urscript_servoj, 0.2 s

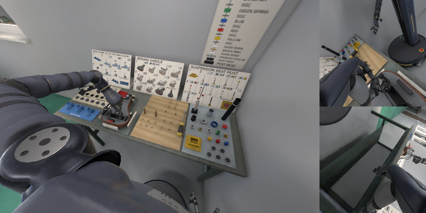R joints -50 12 -5 100 125 -31 135, 229 -163 702, 95 -2 -30, -5 97 -22, 96, tips 15 -12 123, 21 106 124, 4 106 125, -13 107 122, -28 104 102. L joints 77 92 -99 87 130 -77 -109, 344 499 924, 1 0 -100, 3 100 0, 0, tips 18 -35 106, 19 -55 108, 7 -45 63, -10 -42 56, -22 -42 51. Torso joints 738. Head 32 49. Camera 117 41 1447, 56 35 -75, 52 -85 0
servoj([-0.8746, 0.2113, -0.0901, 1.7425, 2.1875, -0.5402, 2.3508]) # right
rq_move(0) # right
set_thumb([0.015, -0.012, 0.123]) # right
set_index([0.021, 0.106, 0.124]) # right
set_middle([0.004, 0.106, 0.125]) # right
set_ring([-0.013, 0.107, 0.122]) # right
set_little([-0.028, 0.104, 0.102]) # right
servoj([1.3418, 1.6084, -1.7248, 1.5193, 2.2642, -1.3394, -1.9093]) # left
rq_move(254) # left
set_thumb([0.018, -0.035, 0.106]) # left
set_index([0.019, -0.055, 0.108]) # left
set_middle([0.007, -0.045, 0.063]) # left
set_ring([-0.010, -0.042, 0.056]) # left
set_little([-0.022, -0.042, 0.051]) # left
set_torso([0.738])
set_head([0.5509, 0.8494])

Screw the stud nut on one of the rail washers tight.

servoj([1.3362, 1.5360, -1.7049, 1.4728, 2.2044, -1.4789, -2.0575]) # left
set_thumb([0.018, -0.042, 0.102]) # left
set_index([0.020, -0.049, 0.105]) # left
set_ring([-0.010, -0.043, 0.056]) # left
set_little([-0.021, -0.042, 0.051]) # left
